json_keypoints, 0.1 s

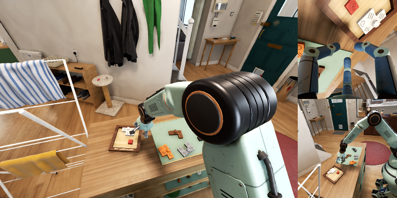R 508 233 935, 29 13 -95, 93 21 31, 36, tips 0 -26 146, 23 13 146, -22 13 146. Base. Camera 58 208 1532, 78 -2 -62, -2 -100 0
{"arm": {"points": [474.0, 217.6, 1048.7, 482.5, 227.2, 926.2, 534.0, 238.8, 943.3], "thumb": [0.0, -26.1, 146.1], "index": [22.5, 12.7, 146.2], "middle": [-22.0, 12.8, 146.1]}, "base": [0.0, 0.0, 0.000]}

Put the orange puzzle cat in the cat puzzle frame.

{"arm": {"points": [445.7, 176.2, 1048.6, 452.1, 182.5, 925.7, 504.1, 194.1, 941.6], "thumb": [0.0, -25.3, 146.1], "index": [23.4, 13.2, 146.1], "middle": [-22.2, 12.8, 146.0]}}
